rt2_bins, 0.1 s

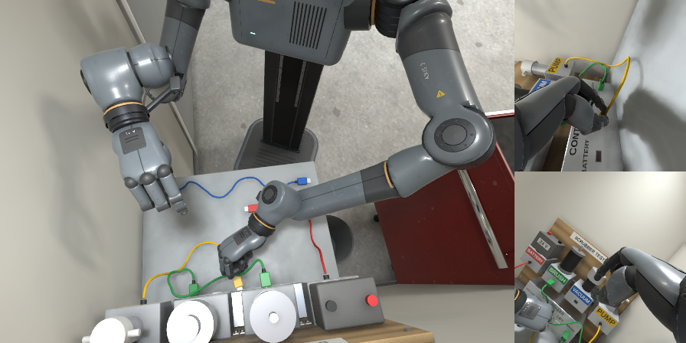R 584 -56 345, 44 39 -81, 61 53 59, 7, tips 17 30 124, 25 63 125, 6 44 75, -13 40 67. L 651 50 58, 64 20 -75, -57 78 -27, 0, tips 17 -35 123, 24 -56 124, 6 -44 73, -13 -40 64. Base. Camera 656 113 792, -35 -12 -93, -32 95 -1

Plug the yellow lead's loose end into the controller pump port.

0 128 128 128 128 128 128 236 128 128 128 128 128 128 128 128 128 128 128 128 129 129 128 128 128 128 255 128 127 128 129 129 128 128 128 128 128 127 127 128 128 128
